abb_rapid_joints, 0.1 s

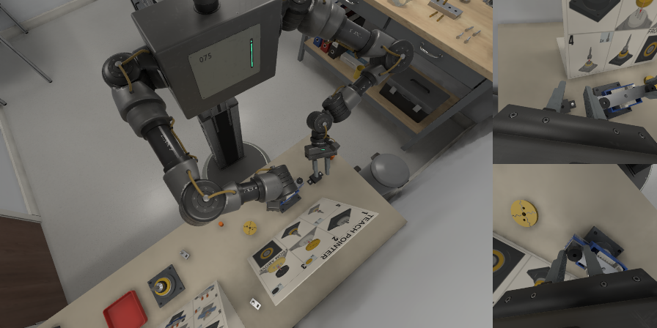R joints 78 4 -110 88 -69 -11 120, 463 -39 930, 0 0 -100, -81 58 0, 33. L joints 64 47 -114 125 3 -62 -91, 477 186 977, 67 -24 -71, -34 -94 0, 35. Torso joints 903. Base. Camera 617 -207 1837, -36 17 -92, 52 86 -4
T_ROB_R: MoveAbsJ [78.3,3.7,-109.6,87.9,-69.0,-11.2,119.9], vmax, fine, tool0;
T_ROB_R: g_MoveTo 32.9;
T_ROB_L: MoveAbsJ [63.6,47.0,-113.8,125.2,3.4,-61.6,-91.4], vmax, fine, tool0;
T_ROB_L: g_MoveTo 34.8;
Set_torso [903.2];
Set_base [0.0,0.0,0.0];

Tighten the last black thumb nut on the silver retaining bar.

T_ROB_R: MoveAbsJ [80.6,2.9,-113.6,88.9,-65.4,-9.0,91.6], vmax, fine, tool0;
T_ROB_L: MoveAbsJ [63.6,47.0,-113.8,125.2,3.4,-61.6,-91.3], vmax, fine, tool0;
Set_base [-0.1,0.0,0.0];
